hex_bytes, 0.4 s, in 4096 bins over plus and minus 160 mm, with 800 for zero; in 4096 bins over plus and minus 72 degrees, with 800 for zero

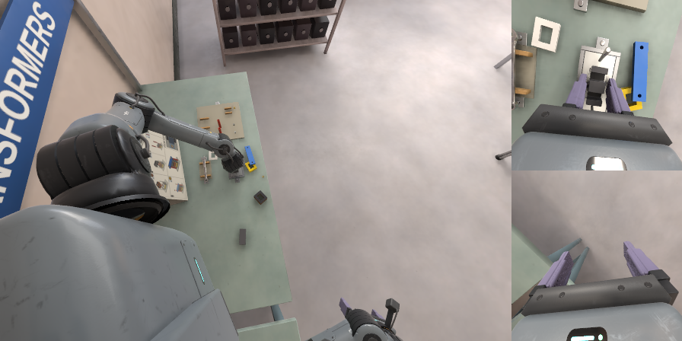R 341 781 -192, 9 97 21, 94 -1 -33, 94. L -104 886 386, -7 92 39, 99 0 16, 37. Base. Head 62 69. Camera 923, 0 93 36, 100 0 0

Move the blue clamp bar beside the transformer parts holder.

8008008008008008000008B380E66C8037FC7F29A4800800800800800
